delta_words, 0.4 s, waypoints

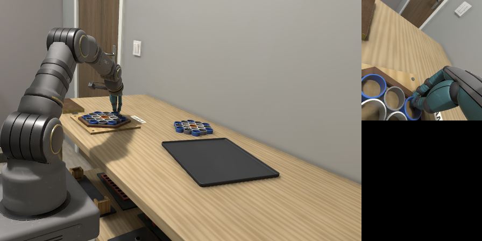R -240 343 1208, 1 100 7, 10 -7 99, 0, tips 13 34 105, 18 44 106, 3 43 105. Base. Camera 374, 3 28 96, 100 -10 0

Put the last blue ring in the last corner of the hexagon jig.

R down 1 open 3t500497500i500503500m500503500 B500500500
